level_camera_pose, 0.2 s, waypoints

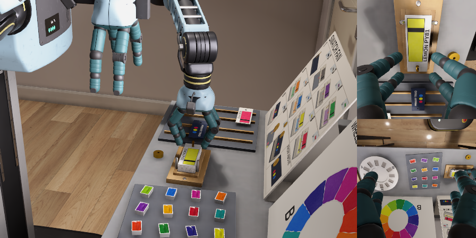R -92 292 768, 0 100 0, 16 0 99, 112, tips 19 -66 131, 19 66 131, -19 66 131, -19 -66 131. L 52 544 1007, -1 100 0, -98 -1 18, 42, tips 19 30 131, 19 -29 131, -19 -29 131, -19 29 131. Base. Camera 611, 1 44 90, 100 -3 0
R477573442500600500516500599112t500500500i500500500m500500500r500500500 L513636502499600500402499518042t500500500i500500500m500500500r500500500 B500500500

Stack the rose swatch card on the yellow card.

L520631513499600501402499519044t500501500i500499500m500499500r500501500
